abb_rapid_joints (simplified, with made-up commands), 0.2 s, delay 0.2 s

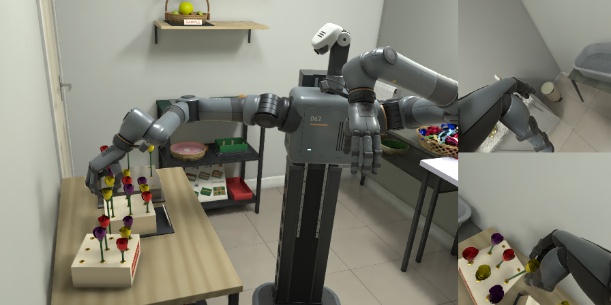R joints -41 78 42 103 53 -75 63, 381 -708 238, 0 0 -100, 42 -91 0, 29, tips 16 22 124, 25 67 125, 6 67 125, -14 43 57. L joints 103 42 -57 87 -107 98 -115, 526 -53 430, 0 0 -100, -100 0 0, 96, tips 17 13 122, 29 -106 123, 6 -107 125, -18 -107 121. Torso joints 673. Base. Camera 1461 -362 828, -92 1 -39, -1 100 4
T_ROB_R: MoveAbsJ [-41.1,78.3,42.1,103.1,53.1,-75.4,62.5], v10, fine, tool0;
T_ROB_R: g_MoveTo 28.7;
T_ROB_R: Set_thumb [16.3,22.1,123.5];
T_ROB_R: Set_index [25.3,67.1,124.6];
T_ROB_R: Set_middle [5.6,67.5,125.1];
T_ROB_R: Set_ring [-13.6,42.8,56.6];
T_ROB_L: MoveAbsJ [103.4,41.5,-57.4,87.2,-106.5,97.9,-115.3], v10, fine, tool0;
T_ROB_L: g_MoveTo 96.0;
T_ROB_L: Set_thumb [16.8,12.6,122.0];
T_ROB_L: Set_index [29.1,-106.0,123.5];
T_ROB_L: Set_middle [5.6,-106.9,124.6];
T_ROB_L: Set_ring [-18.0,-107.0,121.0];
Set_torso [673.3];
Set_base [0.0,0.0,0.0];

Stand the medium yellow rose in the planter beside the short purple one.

T_ROB_R: MoveAbsJ [-41.0,77.8,40.6,103.5,52.2,-74.4,63.4], v30, fine, tool0;
T_ROB_R: g_MoveTo 13.5;
T_ROB_R: Set_thumb [16.9,30.6,121.9];
T_ROB_R: Set_index [25.4,63.3,123.7];
T_ROB_R: Set_middle [5.6,62.5,123.8];
T_ROB_R: Set_ring [-13.5,42.9,56.5];
